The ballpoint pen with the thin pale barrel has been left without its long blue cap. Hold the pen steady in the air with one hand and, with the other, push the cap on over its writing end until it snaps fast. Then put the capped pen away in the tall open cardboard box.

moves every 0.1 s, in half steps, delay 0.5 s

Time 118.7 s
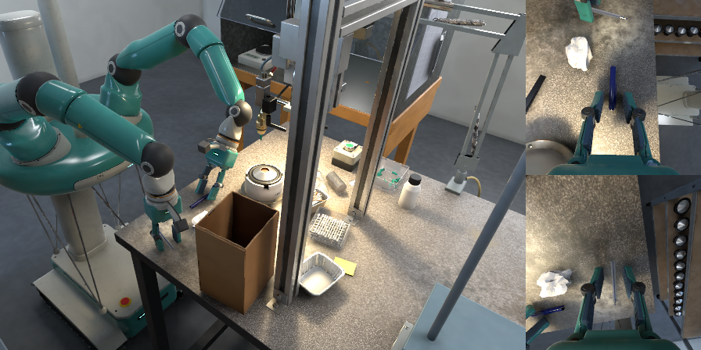C538 R450676414500600500420500440033e387597443 L468675459464581454421500562032e454590535

hold
R499498503500500500490 L498498501500500500490
R499498503500500500490 L499498503500500500490
R499498503500500500467 L499498503500500500490
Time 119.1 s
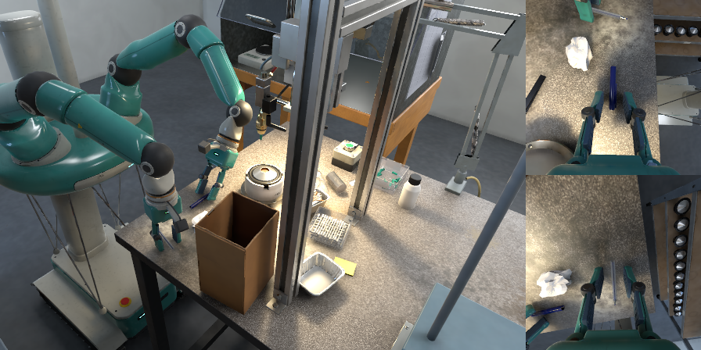C538 R450676414500600500420500440033e387596443 L469675459464581454422500562032e454590535

L498498501500498500474
hold
L498498501500500500500
hold
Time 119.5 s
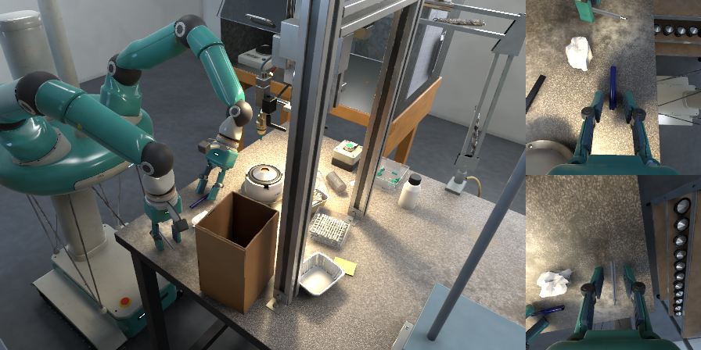C538 R450676414500600500420500440031e387596443 L469675459464581454421500562030e454590535

hold
hold
hold
R500482500502502499500 L496476500501498502500
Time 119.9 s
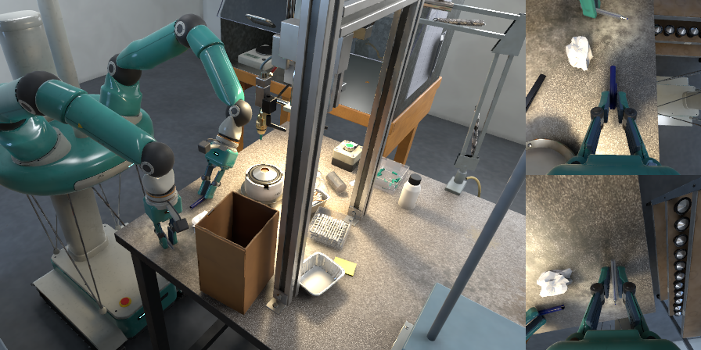C538 R450676415500600500420500440007e387596443 L469675459464581453421500561012e454589536

R501466502501504497500 L492454501503494507500
R500446506502508490500 L482436508506482519500
R500434511505514485500 L472430511507472532500
R503436512509522481500 L467438514509466537500
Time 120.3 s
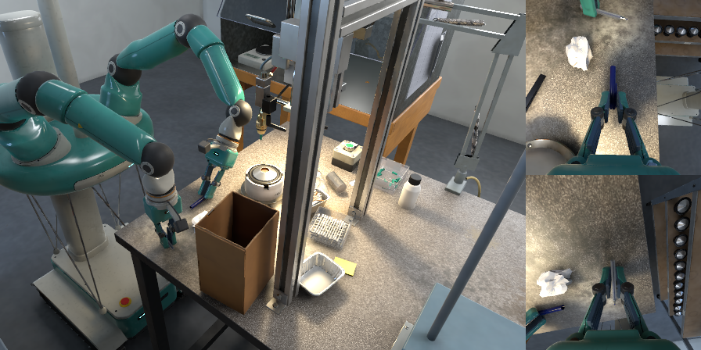C538 R450676415500600500420500440007e387596443 L468675459464581454421500561011e454589536

R505446511512526476500 L467450516510464539500
R504452509511526474500 L469458515510462539500
R503456512511526474500 L467458516510462539500
R503456514511528474500 L467458516510462541500
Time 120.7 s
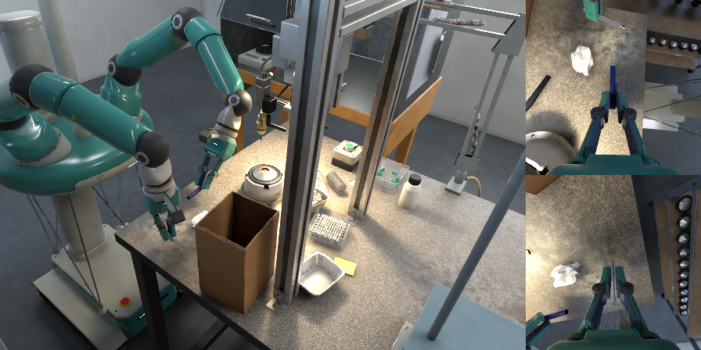C538 R450668415505600501417505444007e384593443 L466665460460578452416489553011e452585538

R505456511511528474500 L469460513510464539500
R505458511511526474500 L472462501509466537500
R503460514510524476500 L476466488509470533500
R500470515507518484500 L487478479506482519500
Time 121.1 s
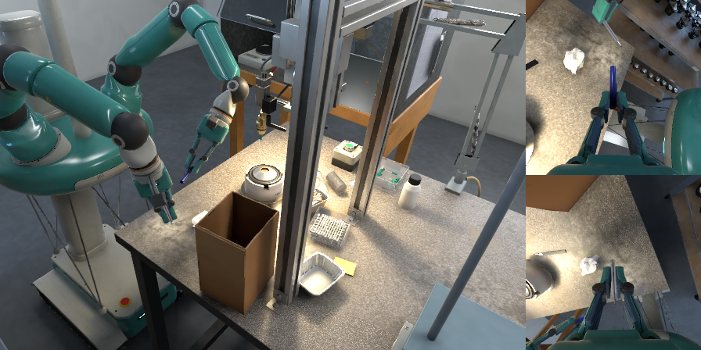C538 R451657418524597506411524462007e376583443 L459654463453569445412460526011e449579544

R500482515502508490500 L496492476
R500492511 L502498484498500501500
R500496504502500499500
R499498503
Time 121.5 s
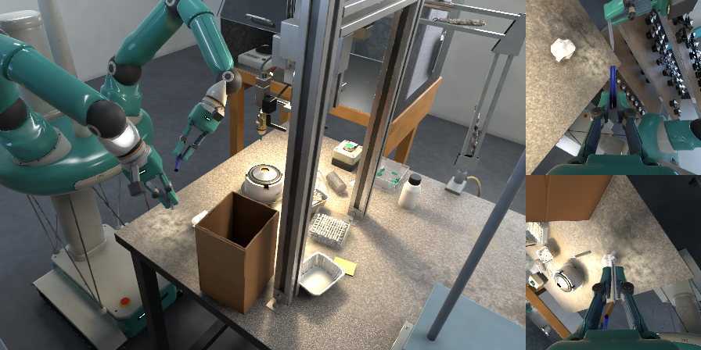C538 R452648420544590507412544483007e366574445 L452646464450559437424435499011e446574550

R498498501500500500500
hold
L498498496
L500498494
